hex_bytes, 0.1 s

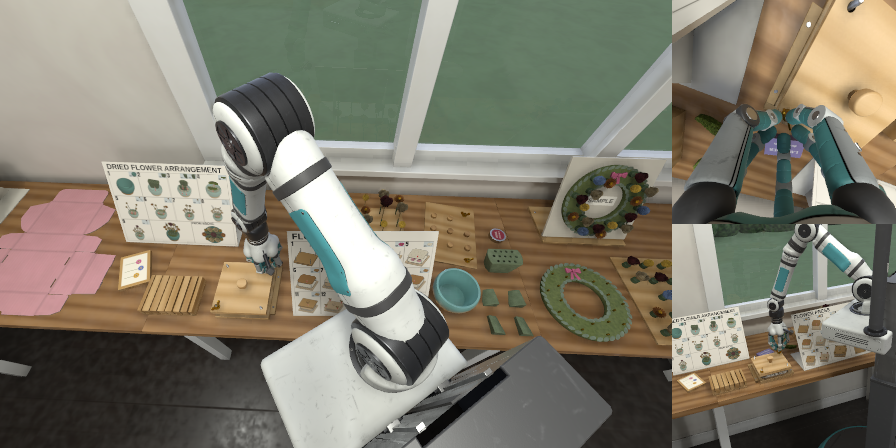R -217 845 444, 0 100 0, -87 0 50, 20, tips 0 -18 147, 17 -5 147, 10 15 146, -11 14 146, -17 -6 146. Base. Camera 943, 0 82 58, 100 0 0

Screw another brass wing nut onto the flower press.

8008038507F580784CE02800800800800800800800800800800800800800800800800800800
